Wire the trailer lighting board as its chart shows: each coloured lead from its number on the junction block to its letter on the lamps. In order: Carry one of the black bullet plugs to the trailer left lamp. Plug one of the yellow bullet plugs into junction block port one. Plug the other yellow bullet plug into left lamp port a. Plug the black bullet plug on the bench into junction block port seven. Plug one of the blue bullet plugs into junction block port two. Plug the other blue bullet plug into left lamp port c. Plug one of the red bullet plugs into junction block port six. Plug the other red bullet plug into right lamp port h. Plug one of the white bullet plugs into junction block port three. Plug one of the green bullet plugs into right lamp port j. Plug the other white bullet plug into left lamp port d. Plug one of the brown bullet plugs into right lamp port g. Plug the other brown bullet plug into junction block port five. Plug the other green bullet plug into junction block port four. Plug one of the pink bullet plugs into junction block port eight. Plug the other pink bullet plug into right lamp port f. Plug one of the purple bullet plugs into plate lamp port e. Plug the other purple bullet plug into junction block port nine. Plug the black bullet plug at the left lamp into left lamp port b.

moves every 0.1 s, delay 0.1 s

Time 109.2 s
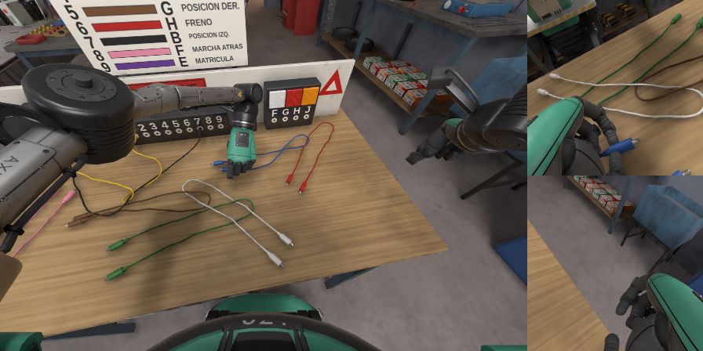C552 R587579327483597520577500564013t517527606i517567607m506544574r491540566l479539559e630531234 L478607338474597498489499599001t517465606i520444608m506455563r490459557l479459551e445536302 E500546

L502482500
L501490500
hold
hold
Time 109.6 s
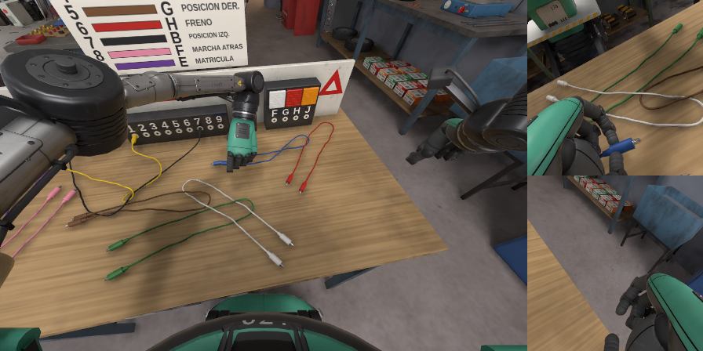C552 R587579327483597520577500564013t517527606i517567607m506544574r491540566l479539559e630531234 L478601338474597497489500599001t517465606i520444608m506455563r490458556l478459551e444532302 E500546

hold
L491495495
L479491489
L461490482499502500500t502490495i500510494r500499499
L449492477498507500500t503488494i501512492e449479489
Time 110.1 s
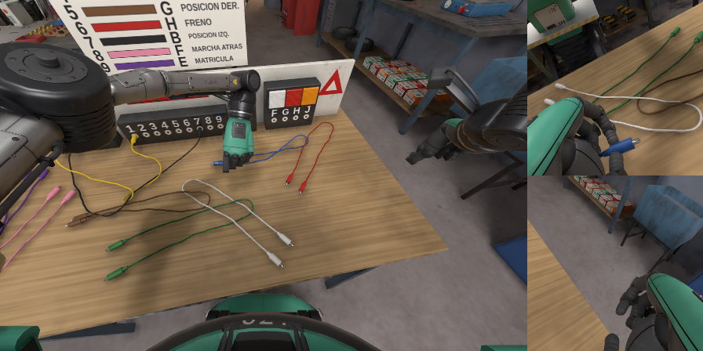C552 R587579327483597520577500564013t517527606i517567607m506544574r491540566l479539559e629531234 L475599336474597498489499599001t517465606i520444608m506455563r490458556l478459551e439530302 E500546

L442494477497517501500t503486492i502514491
L443496480496526502500t503484491i504516490
L447498485494532503500t503482489i504517488
L452499490494535503500t503480488i504519487
